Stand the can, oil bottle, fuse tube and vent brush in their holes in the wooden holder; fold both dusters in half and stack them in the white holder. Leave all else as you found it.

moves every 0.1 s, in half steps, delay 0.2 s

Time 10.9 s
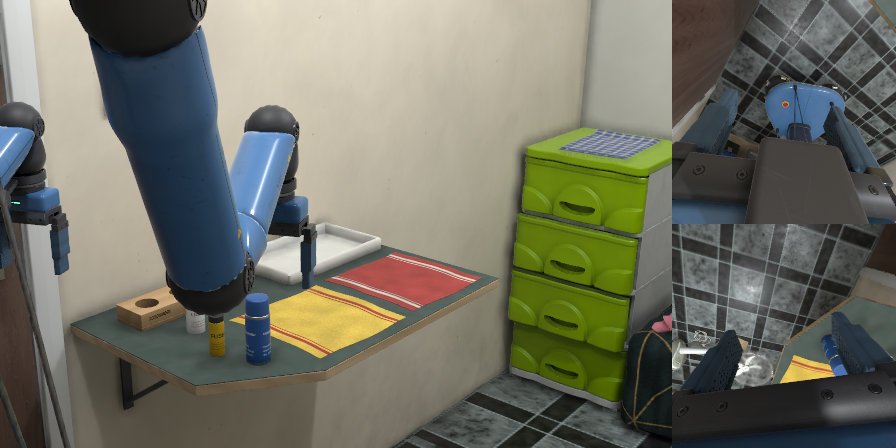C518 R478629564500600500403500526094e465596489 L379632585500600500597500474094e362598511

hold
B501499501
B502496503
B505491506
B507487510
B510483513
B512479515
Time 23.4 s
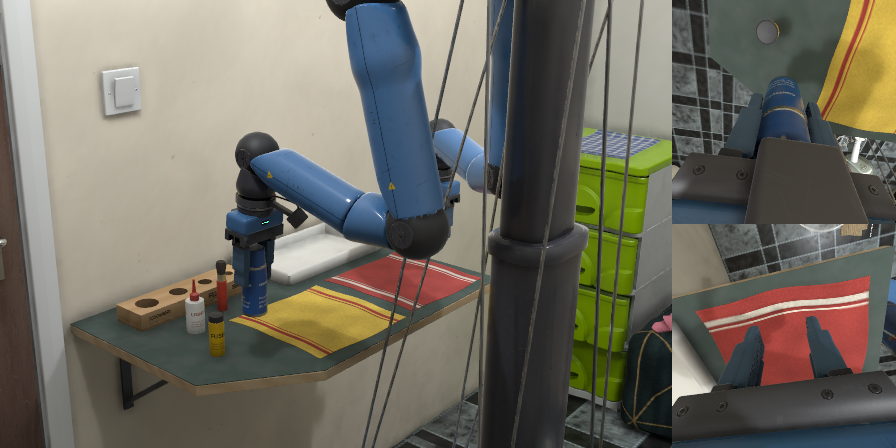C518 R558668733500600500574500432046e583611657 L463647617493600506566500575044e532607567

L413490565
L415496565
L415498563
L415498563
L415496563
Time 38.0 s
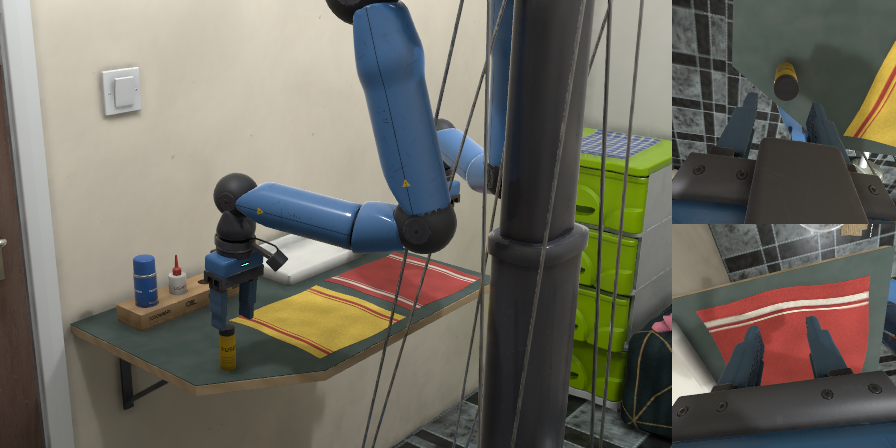C518 R558668733500600500574500432046e583611657 L456664604494600506566500575054e535607574

L495514503
L491532507
L489544508500498500500
L488550510
L490544511
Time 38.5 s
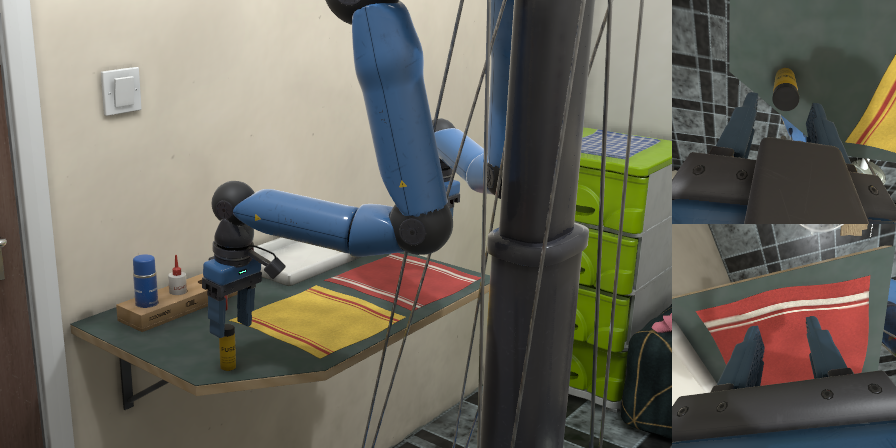C518 R558668733500600500574500432046e583611657 L455669605494600505566500575054e534608574

L491530507502500500500
L495514503
hold
hold
L500500500500500500462
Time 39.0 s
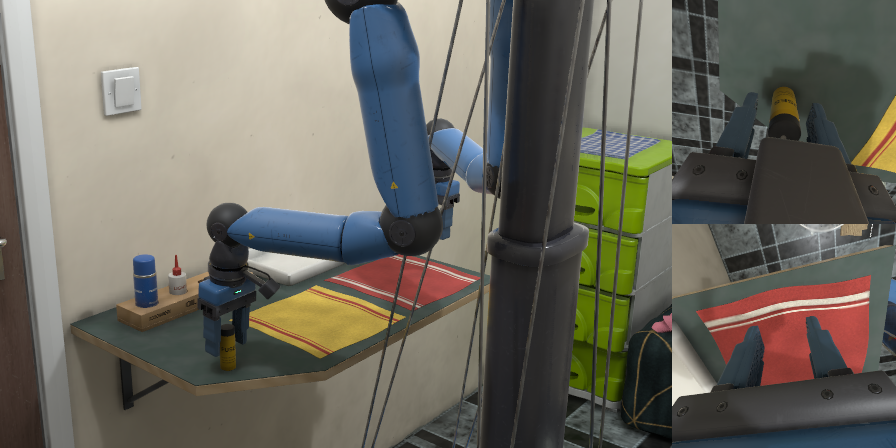C518 R558668733500600500574500432046e583611657 L453678607494600506565500576054e530609575

hold
hold
hold
hold
hold
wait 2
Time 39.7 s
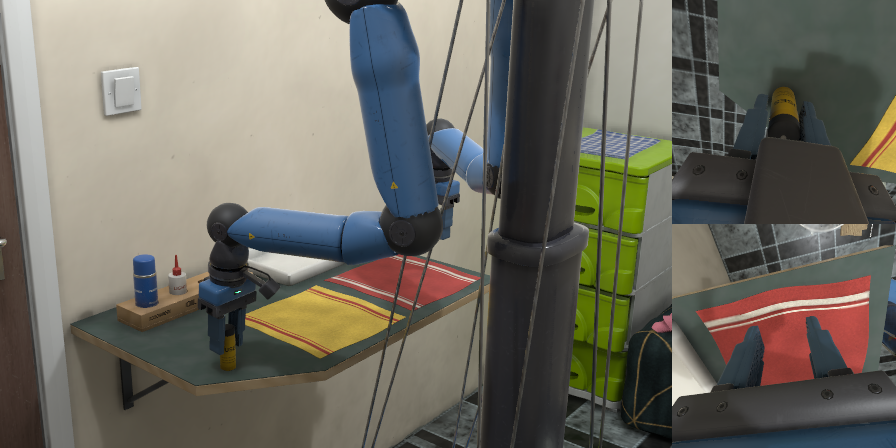C518 R558668733500600500574500432046e583611657 L453678607494600506565500576028e530609575

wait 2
L502472500
L502440498
L502416498
L499404504
L495404521
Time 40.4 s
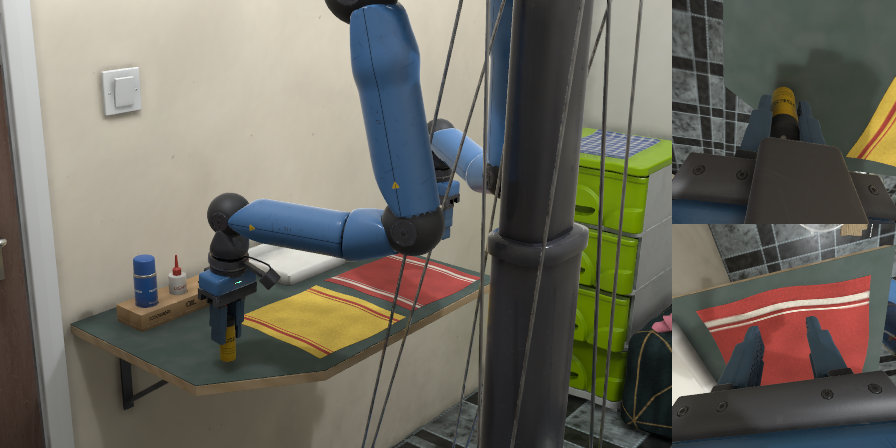C518 R558668733500600500574500432046e583611657 L453671607493600506565500576027e531608574

L487414542498500500500
L481442568
L475470589
L472488601
L471498605
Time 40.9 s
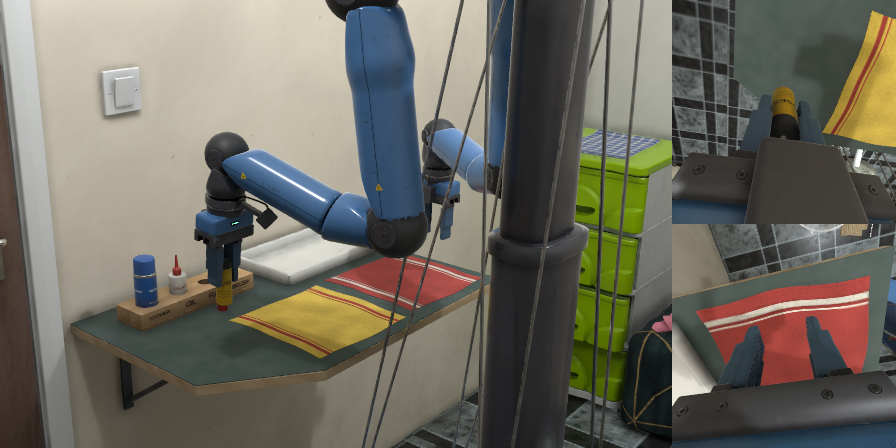C518 R558668733500600500574500432046e583611657 L451648616493600505565501576027e522610576

L473500605
L473500603
L474498601
L473498603
L471500603
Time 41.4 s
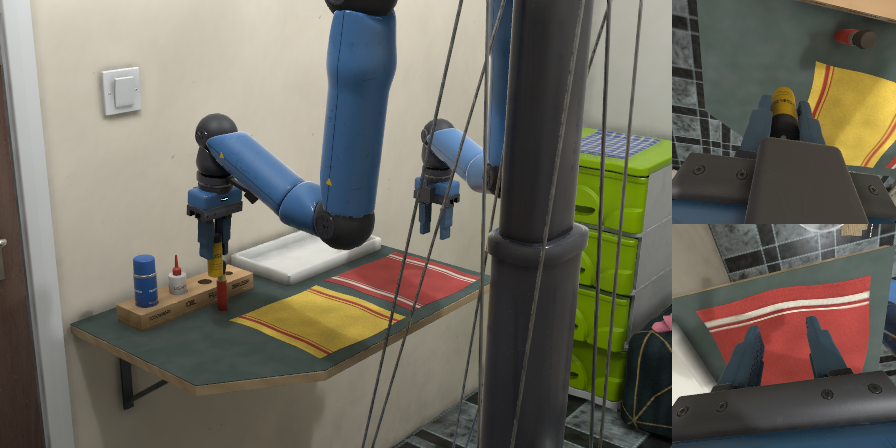C518 R558668733500600500574500432046e583611657 L443647644493600505565501576027e503611589

L471500603
L473502603
L474510599
L479526580
L485542556
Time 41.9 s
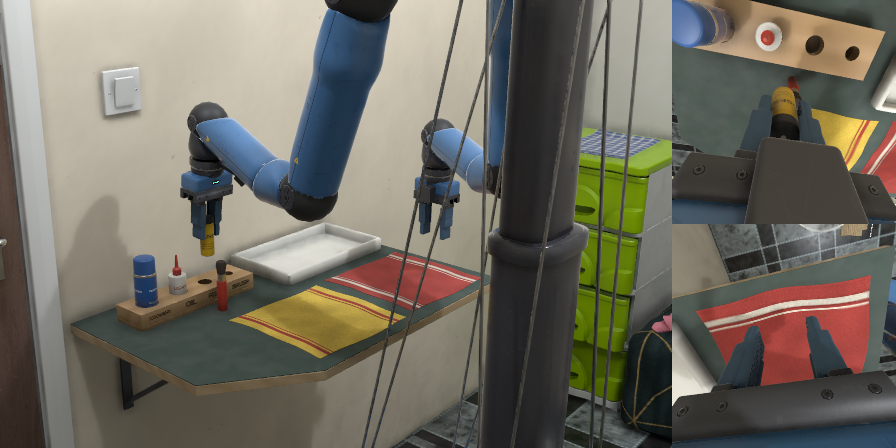C518 R558668733500600500574500432046e584611657 L435647673494600505565501576027e488605609

L491554533
L495560517
L497558506
L500548502
L500528500
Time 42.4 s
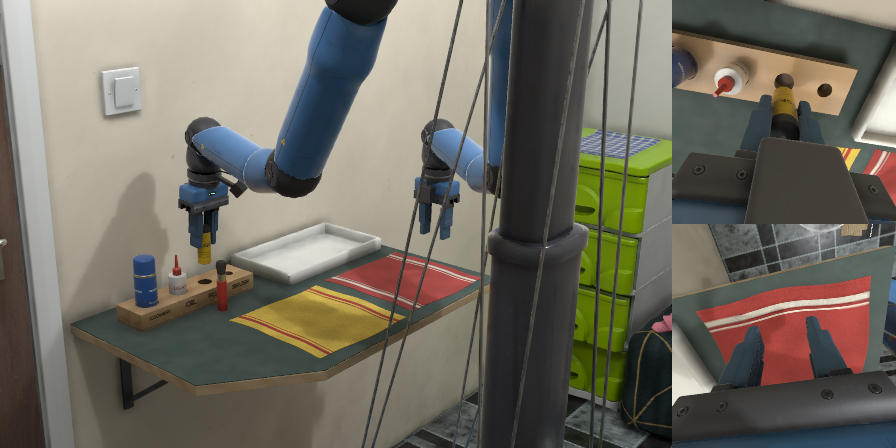C518 R558668733500600500574500432046e583611657 L432659687494600505565501576027e483599620

hold
L500500498
hold
hold
hold
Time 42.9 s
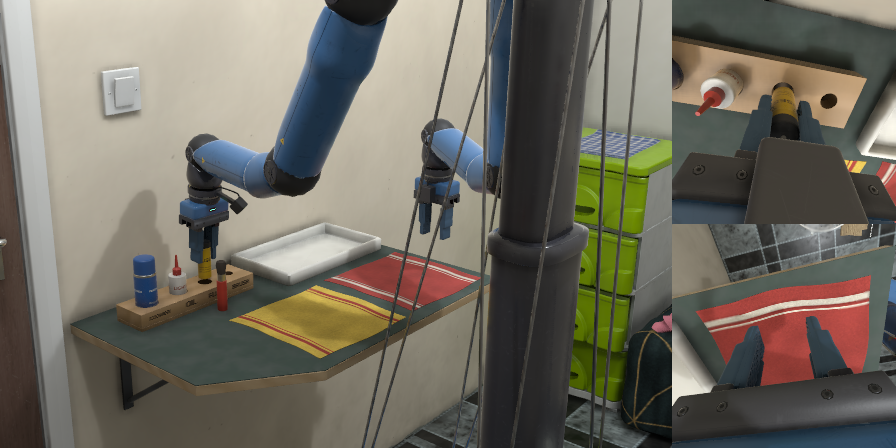C518 R558668733500600500574500432046e583611657 L431666687493600505565500576027e482599620

L500508500
L498518500
L498522502
L500526500
L500532500
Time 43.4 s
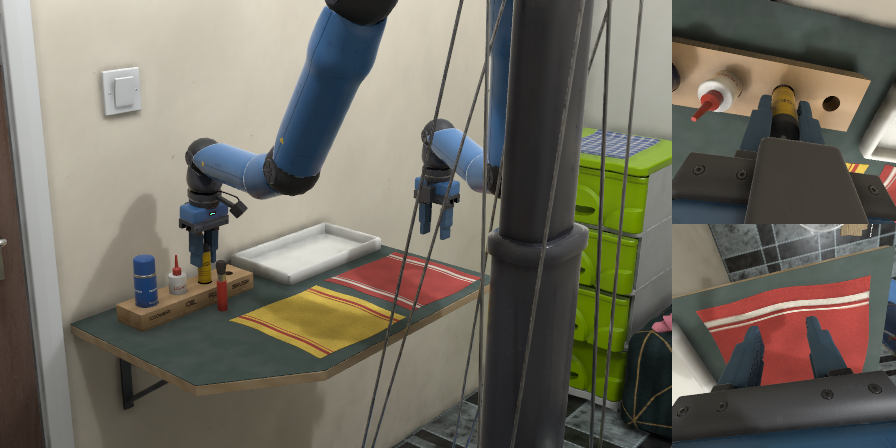C518 R558668733500600500574500432046e583611657 L431669687493600505565500576027e482598621

L500532500
L500518500
hold
hold
hold
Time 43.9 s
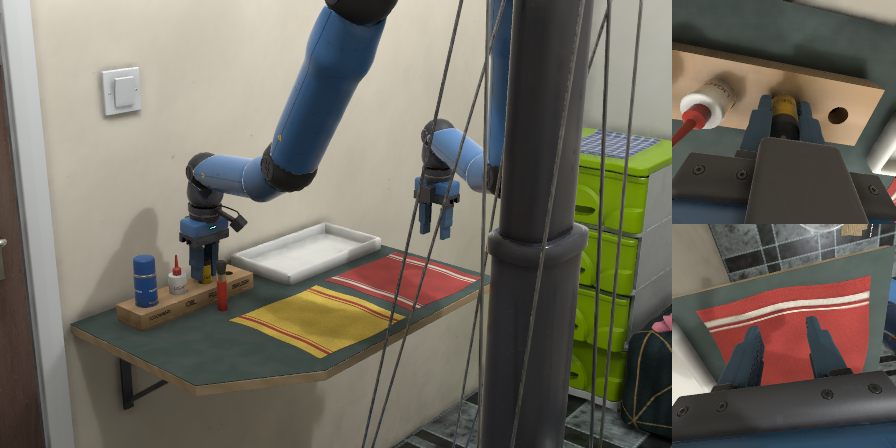C518 R558668733500600500574500432046e583611657 L431676687493600505565500576027e481597622

hold
L500500498500500500519
hold
hold
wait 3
L502486500
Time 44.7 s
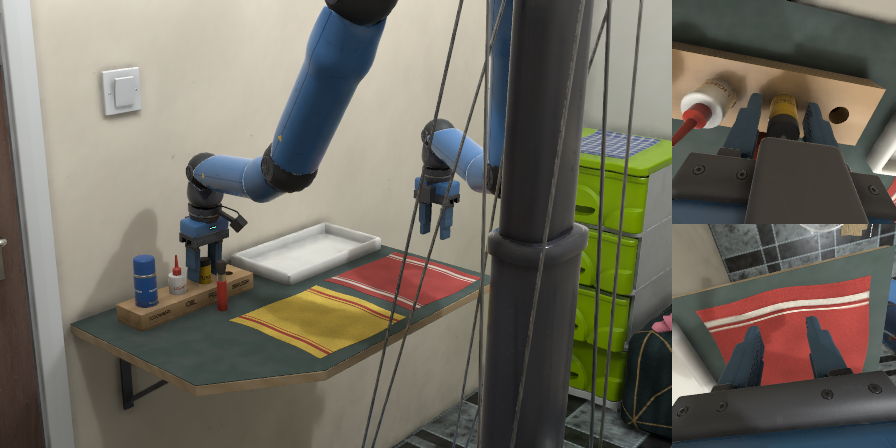C518 R558668733500600500574500432046e583611657 L431676687493600505565500576046e481597622

L504464499
L505442497
L505424495502500500500
L515424482
L531446458
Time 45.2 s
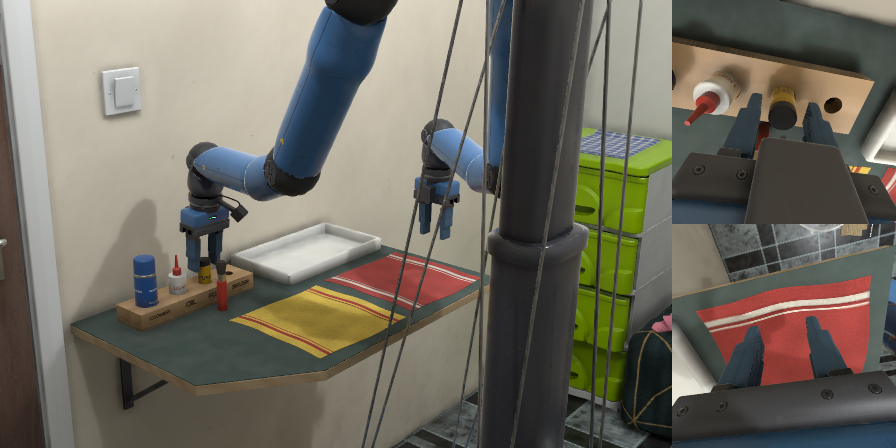C518 R558668733500600500574500432046e583611657 L432666687493600506565500576046e483600619

L544472440
L552490429
L547502437
L536512453
L521514471
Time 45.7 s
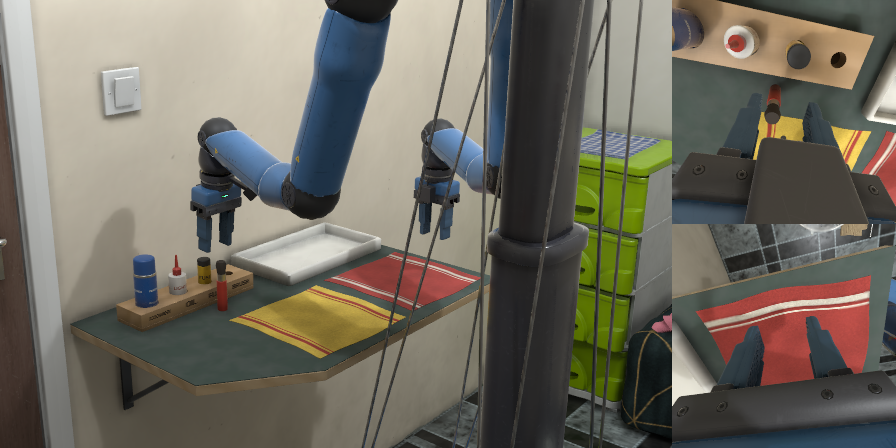C518 R558668733500600500574500432046e583611657 L442655673493600507565500576046e494608604

L508508489
L500502498
hold
hold
L497524504
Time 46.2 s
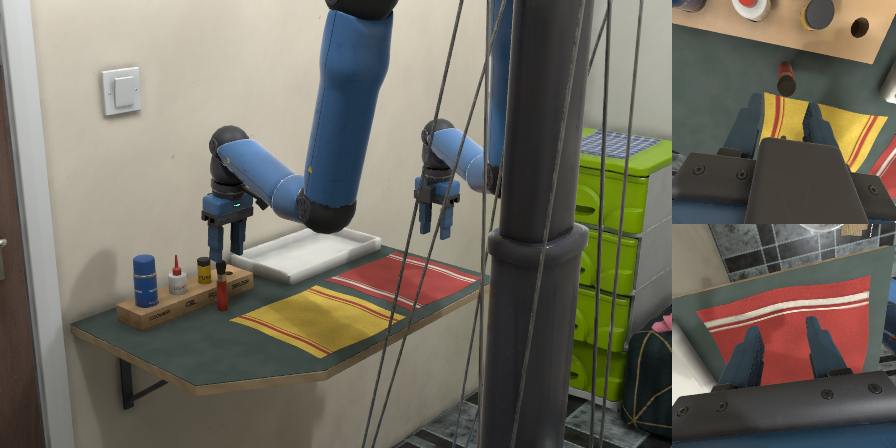C518 R558668733500600500574500432046e583611657 L446657668493600506565500576046e497609600

L493550507498502500500
L488566510
L486570512
L488564510
L491548509
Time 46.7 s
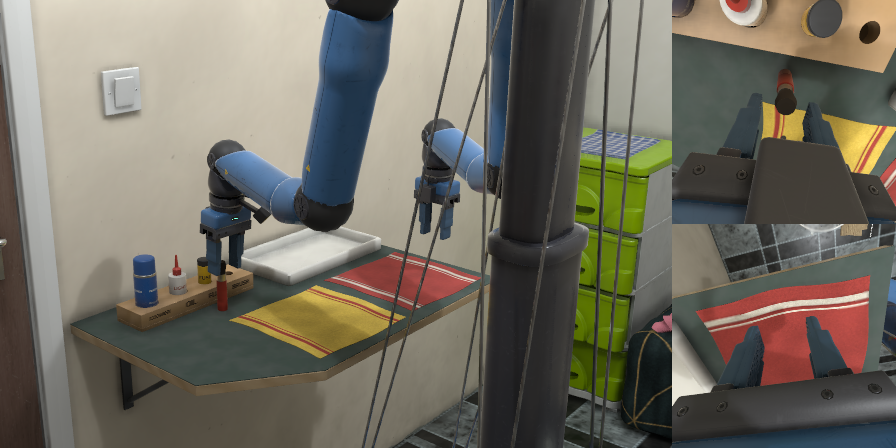C518 R558668733500600500574500432046e583611657 L444667669493600505566500575046e496608602

L495526503
hold
L500498500
L500498500500500498464
hold
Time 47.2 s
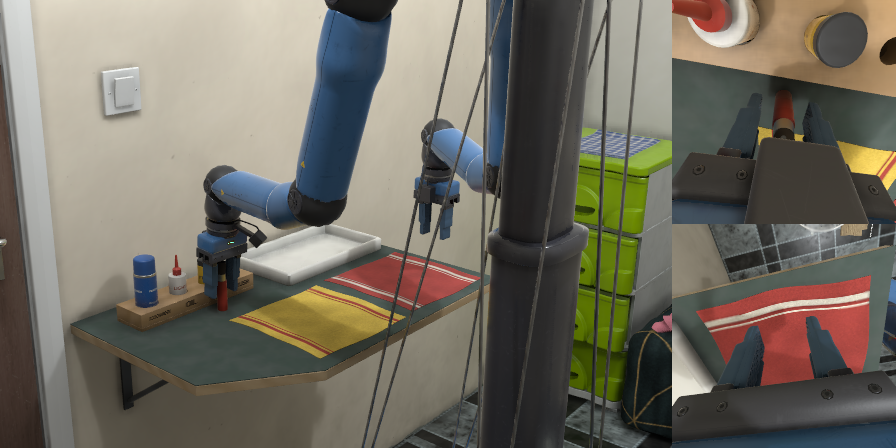C518 R558668733500600500574500432046e583611657 L442678671493600505566500575046e493607605

hold
hold
hold
hold
hold
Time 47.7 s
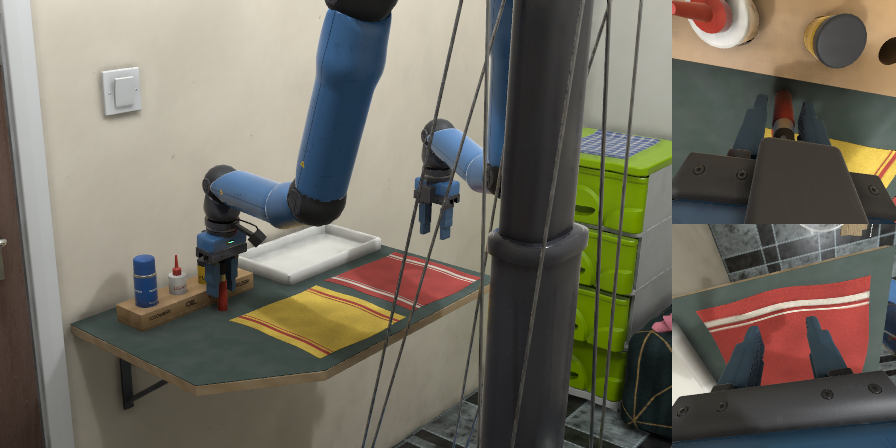C518 R558668733500600500574500432046e583611657 L442678671494600505566500575028e493607605

L500500500
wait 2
L500476502500500502500
L503450509502498502500
L510436526
L519436548
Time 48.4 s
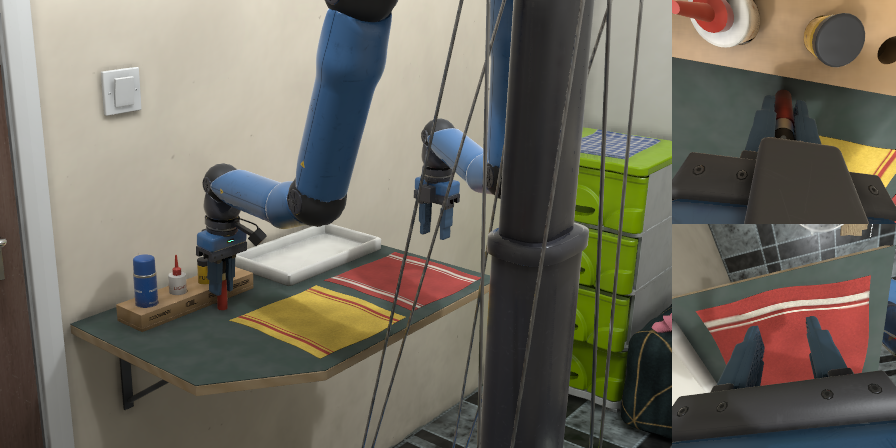C518 R558668733500600500574500432046e583611657 L442674672493600506566500575021e494607605

L525456571
L525484585
L504498588
L481502580
L471512556
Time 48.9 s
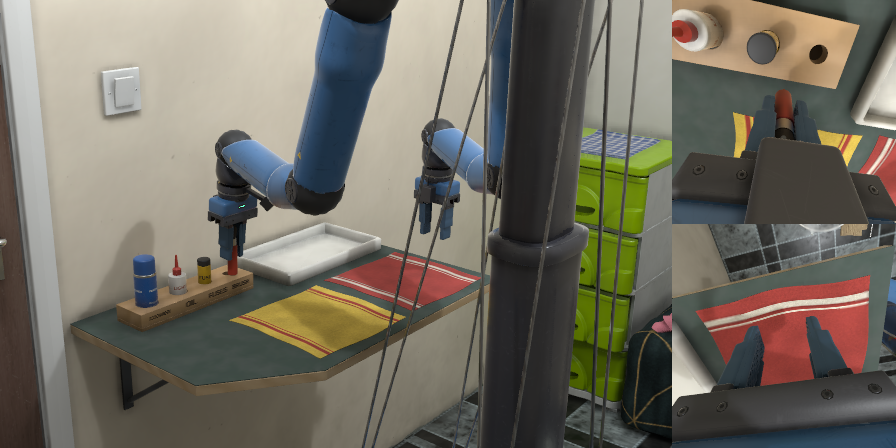C518 R558668733500600500574500432046e583611657 L447663687493600506565500576021e492604614

L475520530
L486514510
hold
hold
hold
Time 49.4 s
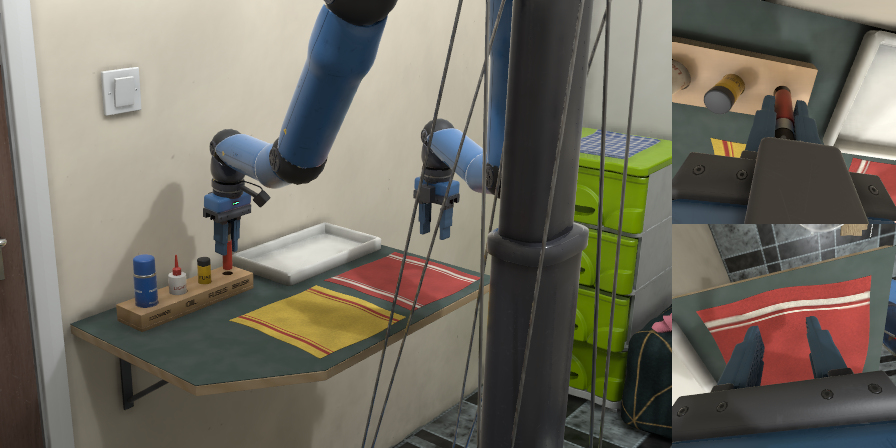C518 R557668733500600500574500432046e583611657 L442666700493600506565500576021e485595628

L500510500
L500518498
L500522498
L500526498
L500530500
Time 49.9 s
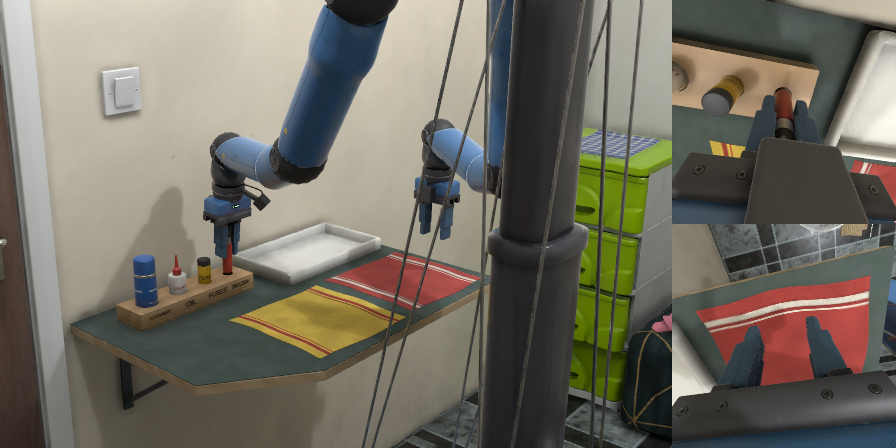C518 R558668733500600500574500432046e584611657 L442668700493600506565500576021e485595628

L500532500
L500518500
L500504500
hold
hold
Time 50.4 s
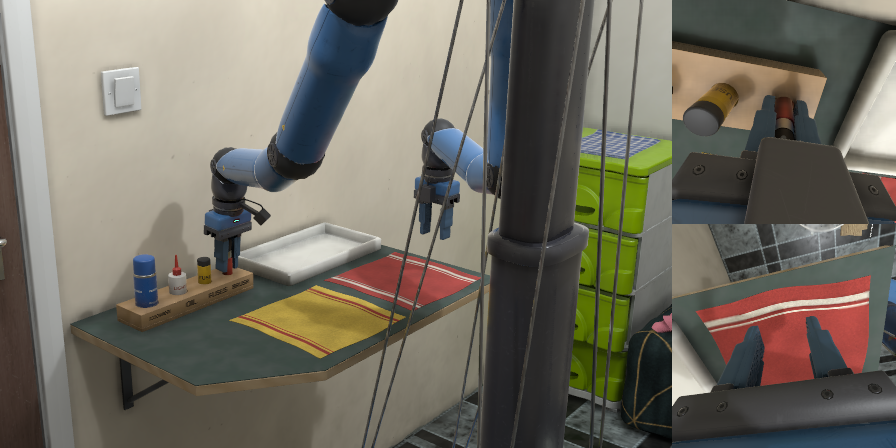C518 R558668733500600500574500432046e583611657 L442676700493600506565500576021e483594630

L500500500500500500519
L500496500
L502472498
L505446497
L505422497
L511412494498504500509
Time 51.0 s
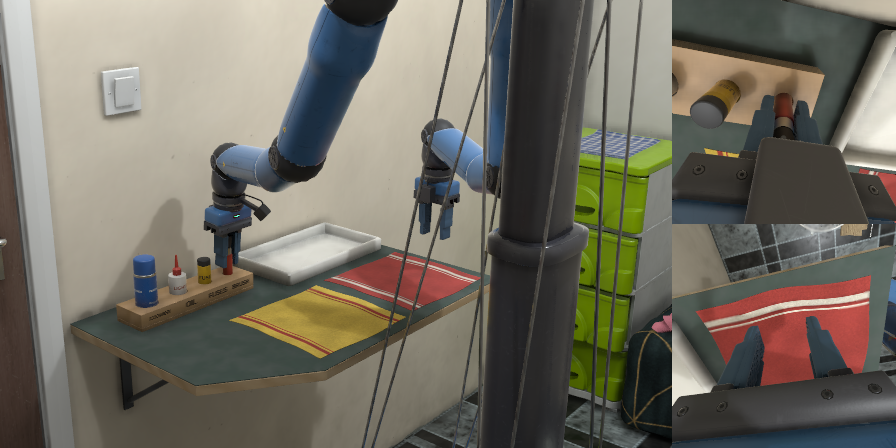C518 R558668733500600500574500432046e583611657 L442672699493600506565500576030e484595629

L531436495498516500500
L549474496498528500500
L559496495496534499500
L561506496496536499500
L561510496498536500500
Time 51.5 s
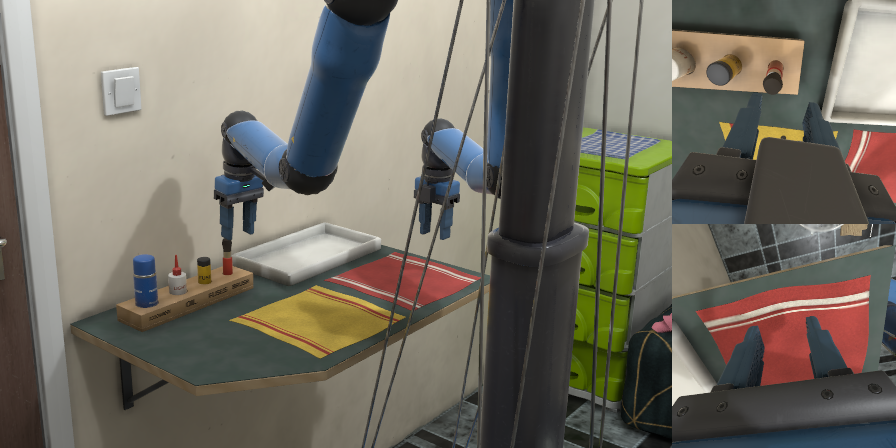C518 R558668733500600500574500432046e583611657 L450656698494600506576501565046e489599624

R500498500 L561510496498536500500
L561510496496536499500
L559510495498536500500
L559510495498536500500
L559508497498534500500
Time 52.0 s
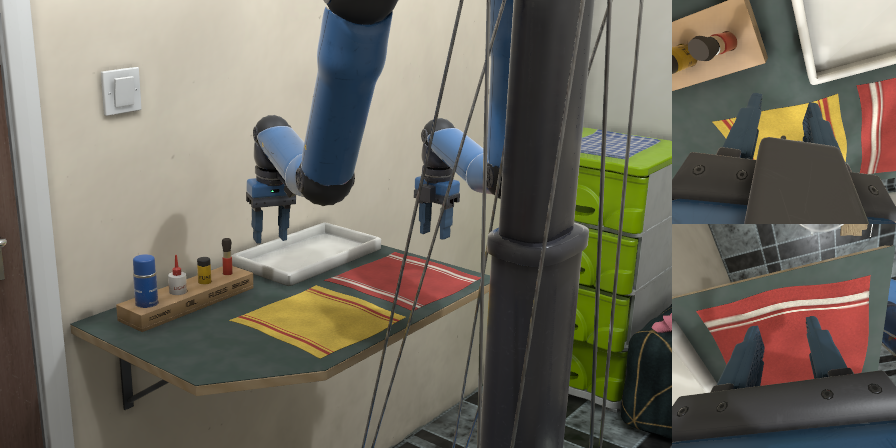C518 R558668733500600500574500432046e583611657 L467659697496600505594502535046e496603620

L561510496498534500500
L561510496498536500500
L561510496498536500500
L559510495496536497500
L559508495496536497500
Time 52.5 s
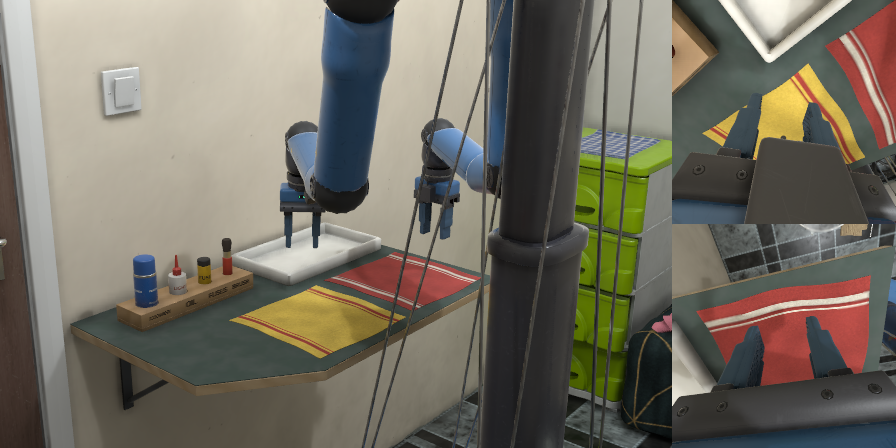C518 R558668733500600500574500432046e583611657 L484662696497600504600503501046e502605616

L559510495498534500500
L561510496498534500500
L561510496498536500500
L559510495498536500500
L559510495498536500500
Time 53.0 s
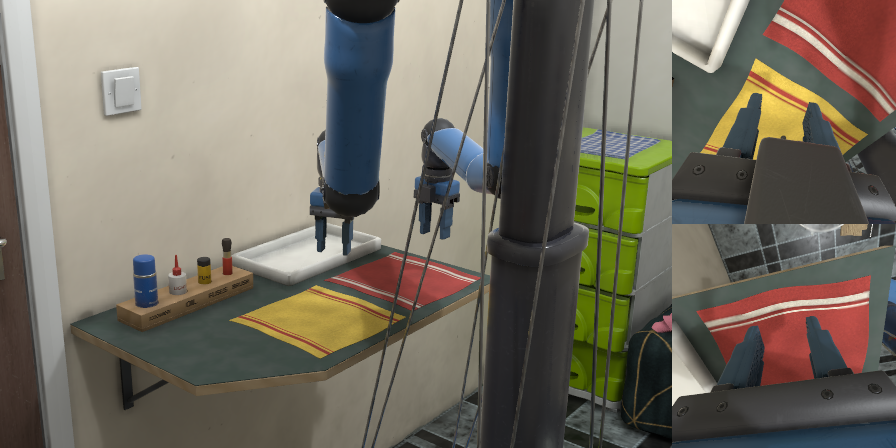C518 R558668733500600500574500432046e583611657 L503665695499600502593502463046e508606614

L559508495498536500500
L558508495498534500500
L547506495498528498500
L535504498498520498500
L518502499500510500500
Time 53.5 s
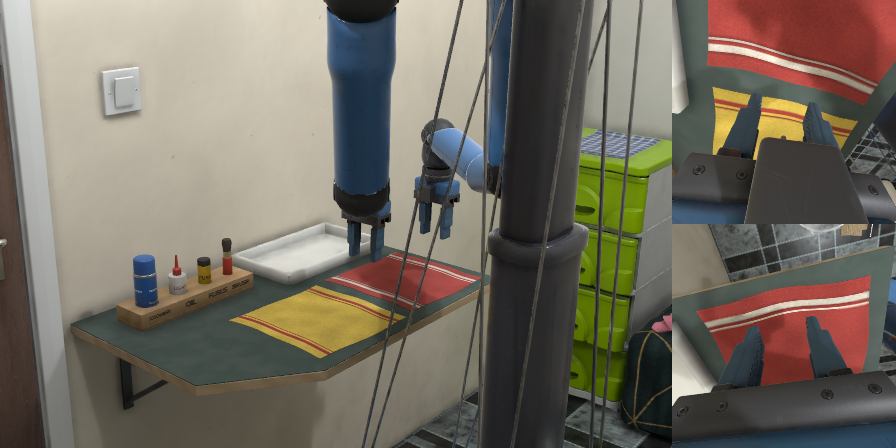C518 R558668733500600500574500432046e583611657 L519667694500600500576501435046e513606614

hold
hold
hold
hold
R502522502 L500524500
R503548505 L500548500
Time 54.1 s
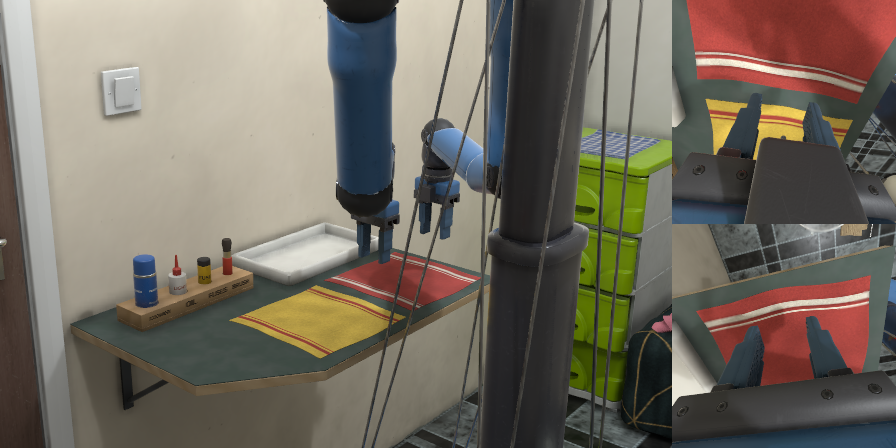C518 R558668733500600500574500432046e583611657 L521668694500600500573501432046e513606614

R503562507 L500562502
R503566509 L499566504500498498500
R503560507 L498560502
R503548505 L498546502
R502524502502500498500 L500524500500500500500
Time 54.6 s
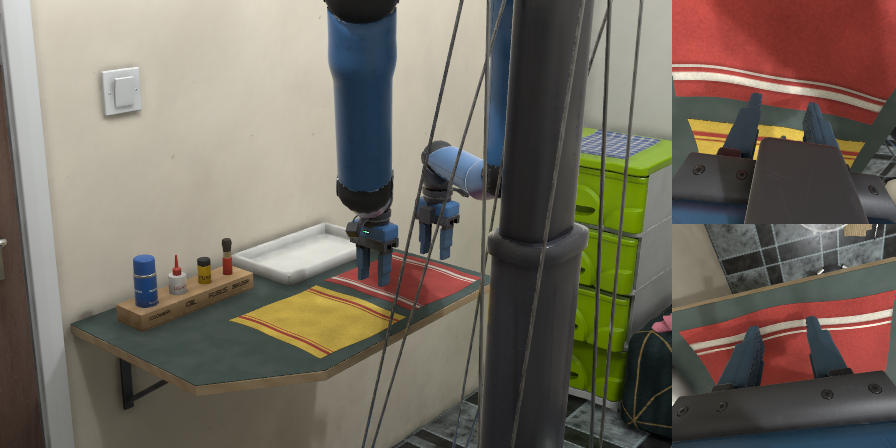C518 R558682735500600499574500432046e583611659 L521683694500600500574500432046e513605616

R500506500
hold
hold
hold
R500504500 L500504498
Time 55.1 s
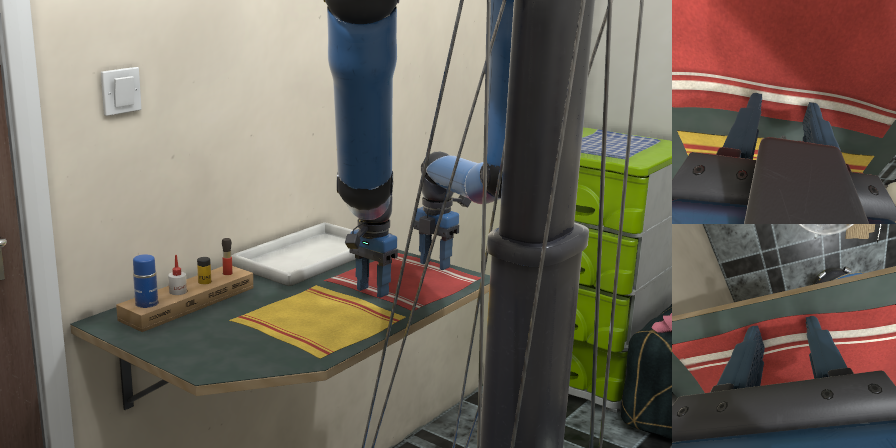C518 R559687735501600501574500432045e582611661 L521687694500600500574500433046e513604618

R500504500500500500490 L500506498500500500490
R500504500500500500490 L502506498500500500490
R500504500500500500490 L502506500498500500490
R500504500498500500490
R500504500498500502490 L500504498500500500490
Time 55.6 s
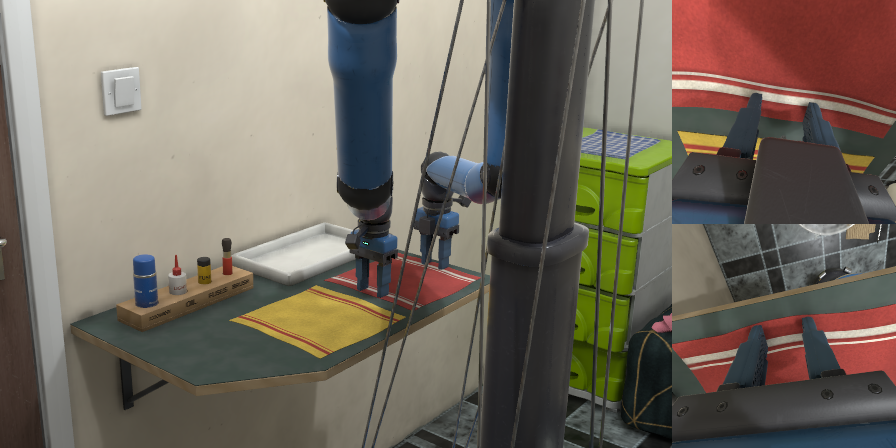C518 R559687735501600501574500432036e582611661 L521687694500600500574500432044e514604619

R500502500500500502490 L500504498500500500490
R500502500500500500490 L500506498500500500490
L500504500500500500490
R500504500500500500490 L498504498498500500490
R500504500500500500490 L498504500500500500491
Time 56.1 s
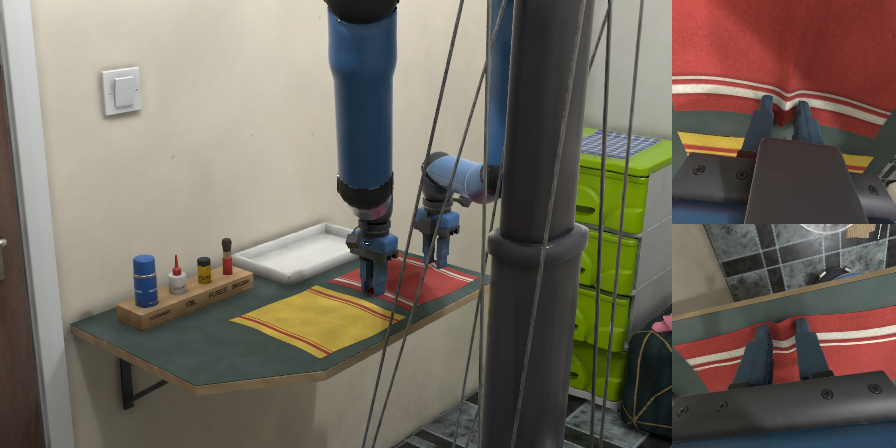C518 R559687735500600500574500432026e582611661 L521687694500600500574500432019e514604619

R500504500500500500491 L498506500500500500492
R500504500500500500491 L500506500500500500495
R500502500500500500491
L500504500
R500504500498500500493
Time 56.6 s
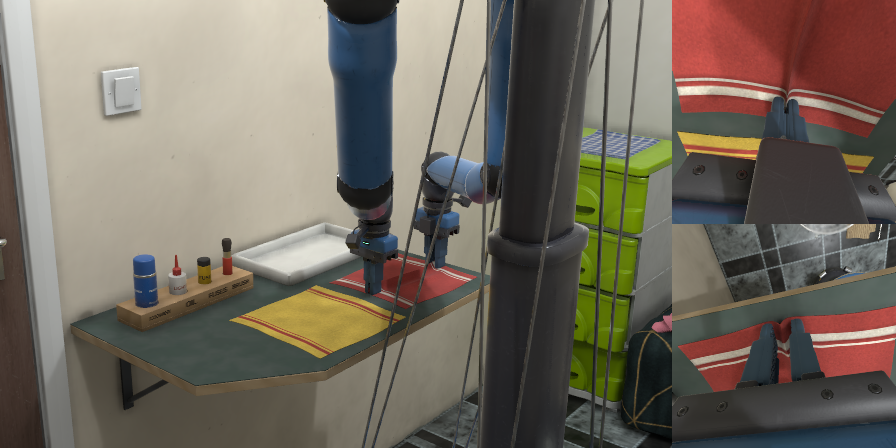C518 R559687735500600501574500432017e582611661 L521687694500600500574500432003e514604619

hold
R500504500500500500500
hold
hold
R500502500500500500495
hold
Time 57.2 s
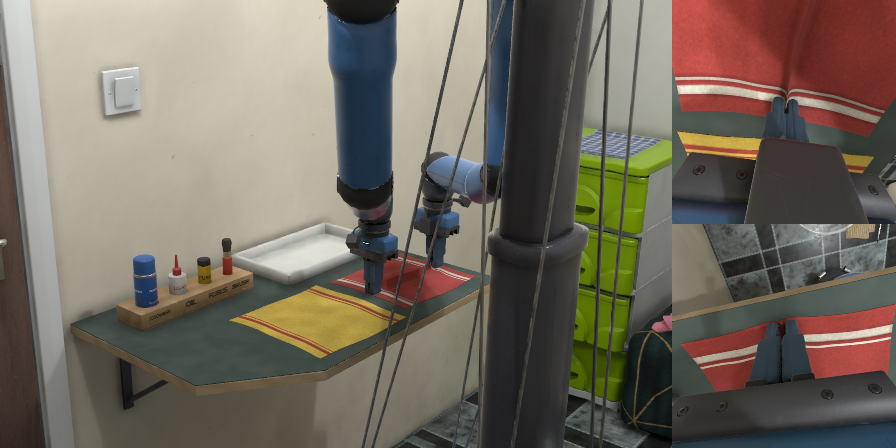C518 R559687735500600500574500432007e582611661 L521687694500600500574500432003e514604619

R500504500
hold
hold
hold
hold
hold
hold
hold
hold
hold
hold
hold
R500502500
hold
R500504500
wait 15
L500506500
hold
L500504500
hold
hold
R500480500 L498482500
R498456502 L498458500
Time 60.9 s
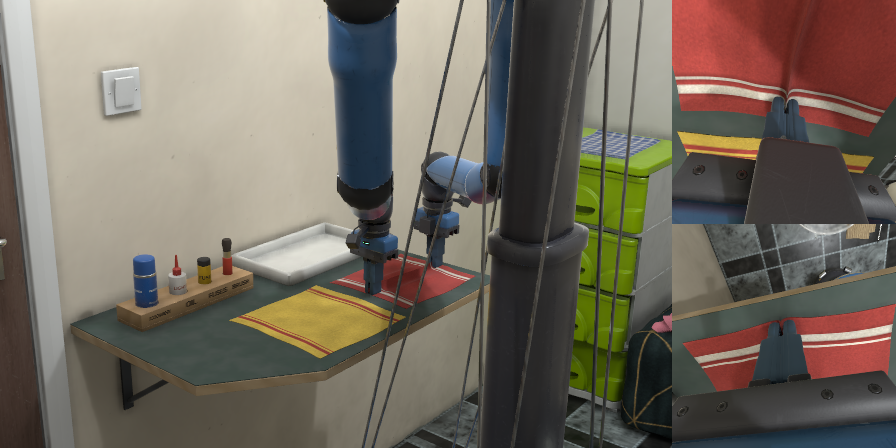C518 R559687735500600501574500432002e582611661 L521687694500600500574500432003e514604619

R493440505500498502500 L495440503500498500500
R489432508501498504500 L491434507502498502500
R481420515505500507500 L483422516505500507500
R474412522507500509500 L474414522507500509500
R463414530508500511500 L461414528508500511500
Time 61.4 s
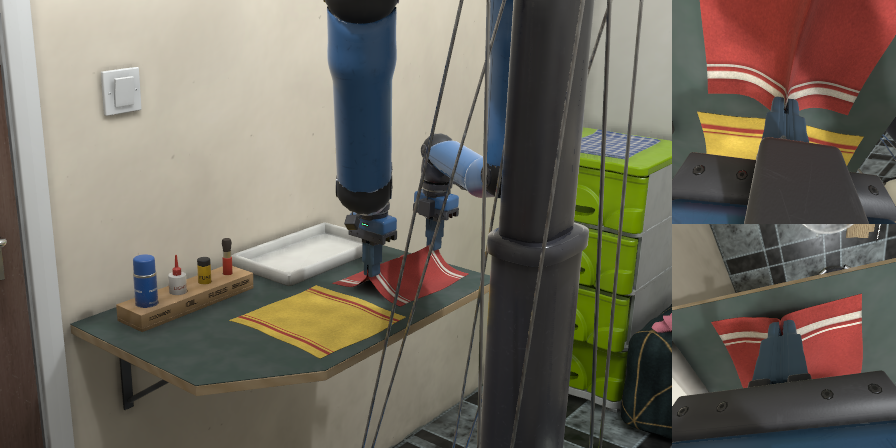C518 R557675736499600501574502433002e583611660 L520675695499600501574501433003e513605616

R448422536510500512500 L450420534510500514500
R432440542512500512500 L434438542512498514500
R418458545512498514500 L420458546512498514500
R409478546512498514500 L409476546512500512500
R405490547512498514500 L406488546512500512500
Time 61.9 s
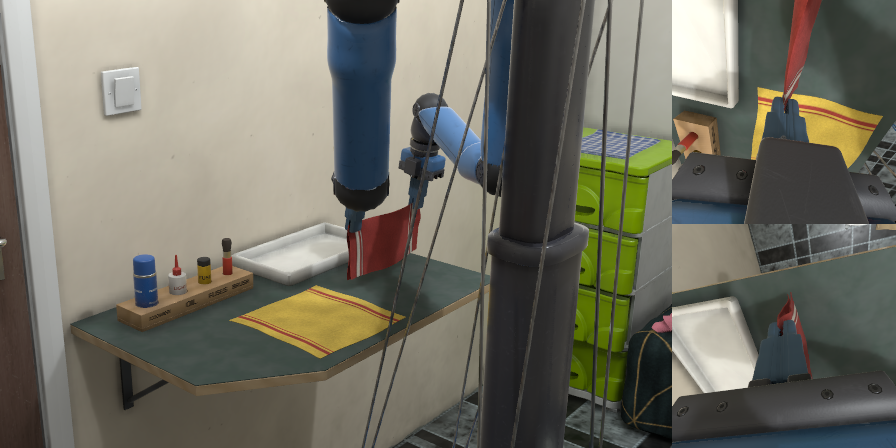C518 R545653745489599511573516434002e580611666 L508653703488599510574516434003e511604618

R405494547512498514500 L406494546512498514500
R407496548512498514500 L408496546512498514500
R413500547510500512500 L416502545510498512500
R420506546509500509500 L422506546509498509500
R432512546509500509500 L432510546507500509500
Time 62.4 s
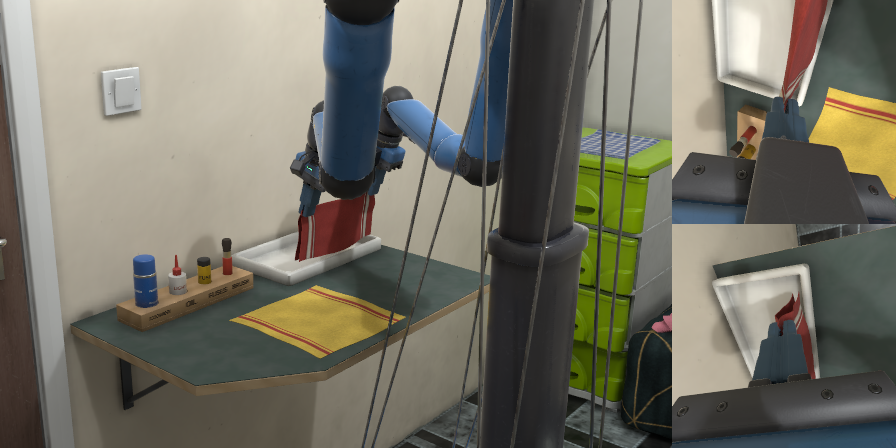C518 R519649758476595520572531438002e573610679 L482649716477595521572531437003e505601625

R442516545507500507500 L442516543507500507500
R446520544505500507500 L448520544507500505500
R450522545505500505500 L451522543505500505500
R457520540505500505500 L455520539503500505500
R466516533 L466516533503500505500
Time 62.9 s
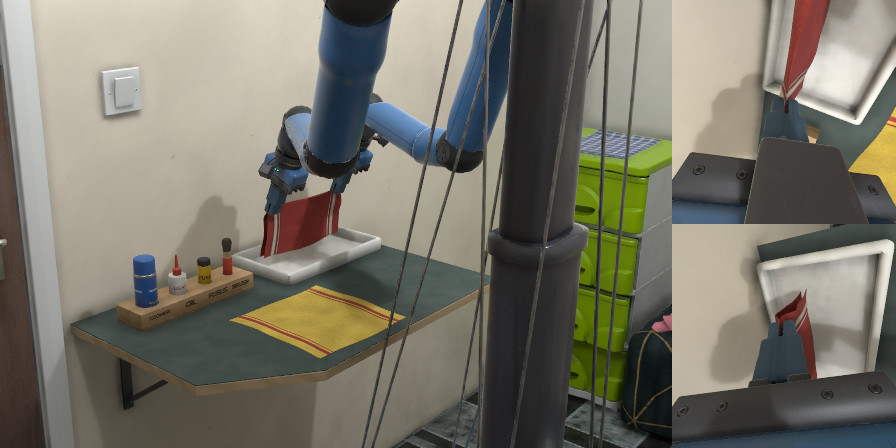C518 R498653772469591526569541440002e561604692 L462654730469591527569541440003e497591638

R481510519 L481508517
hold
L502500498
hold
R502500498502500500500
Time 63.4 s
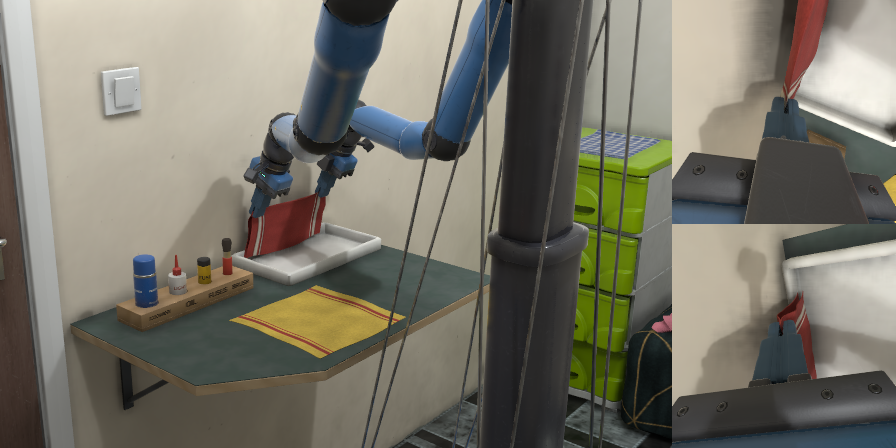C518 R491657778467590528568543441002e558602696 L455657736467590528568543441003e494586644

hold
hold
hold
R500498500
hold
